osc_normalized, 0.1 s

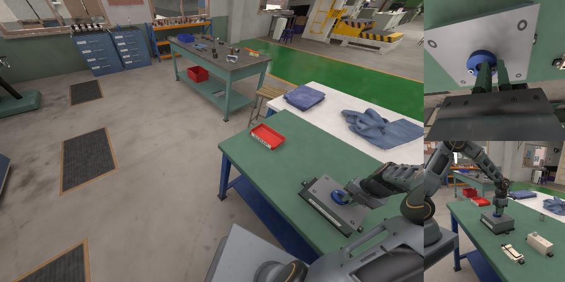R 459 -187 106, 0 0 -100, -46 -89 0, 15. Base. Camera 10 204 684, 60 32 -73, 47 -88 0

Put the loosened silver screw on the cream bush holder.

[0.000, 0.000, 0.000, 0.000, 0.000, 0.000, 1.00, 0.000, 0.000, 0.000]
